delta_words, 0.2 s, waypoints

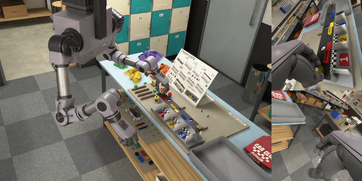R -1 879 854, 0 100 0, 87 0 -50, 43, tips 15 18 124, 23 76 125, 5 76 125, -11 40 65, -27 38 59. L 222 1040 1509, 0 100 1, -90 0 43, 20, tips 16 -30 124, 22 -64 125, 5 -65 125, -11 -41 60, -27 -38 55. Base. Camera 1203, 2 57 82, 100 -4 0

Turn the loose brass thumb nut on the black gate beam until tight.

R right 0 tipaway 0 close 1t500500500i500501500m500500500r500500500l500500500 L right 1 up 1 cw 28 close 15t500485496i500505499m500509497r500499497l500500499 B500500500
